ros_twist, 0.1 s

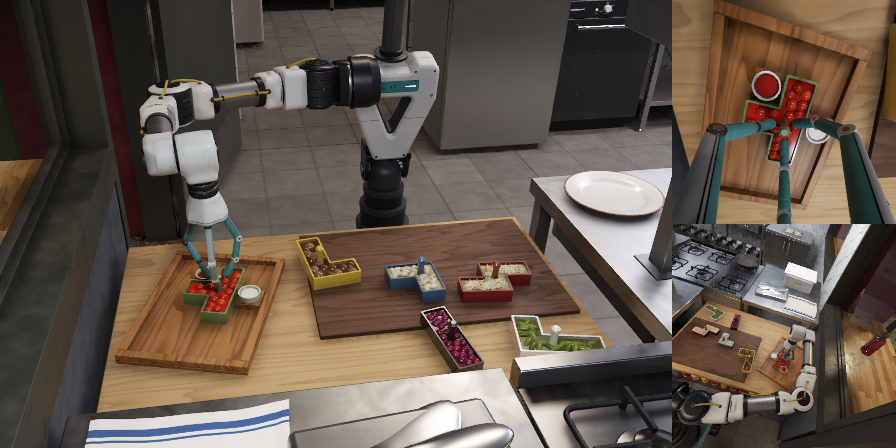R 549 -489 850, 0 4 -100, 52 86 3, 29, tips 0 -21 199, 19 11 199, -18 11 199. Base. Camera 1754 -418 1683, -85 13 -51, 15 99 0

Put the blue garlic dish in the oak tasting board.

twist: {linear: {x: 0.000, y: 0.232, z: 0.070}, angular: {x: 0.01, y: 0.01, z: 0.34}}
gripper: {position: 0.031}
thumb: {thumb_x: 0.000, thumb_y: 0.000, thumb_z: 0.000}
index: {index_x: 0.000, index_y: 0.000, index_z: 0.000}
middle: {middle_x: 0.000, middle_y: 0.000, middle_z: 0.000}
cmd_vel: {linear: {x: 0.000, y: 0.000}, angular: {z: 0.00}}
